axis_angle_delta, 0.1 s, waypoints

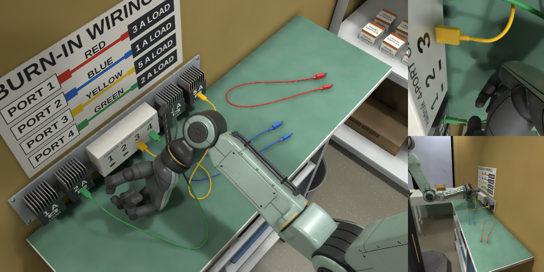R 546 -354 82, 99 12 -11, -13 14 -98, 8, tips 22 38 129, 24 76 130, 8 53 90, -13 49 79. Base. Camera 443 101 928, -12 -55 -82, -98 21 0

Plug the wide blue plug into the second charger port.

position: -1.0 0.2 2.0; rotation: -0.38 -0.03 0.92 0.5; gripper: 0.7; thumb: 0.0 0.0 0.0; index: -0.1 0.0 0.0; middle: 0.0 0.0 0.0; ring: 0.0 0.0 0.0
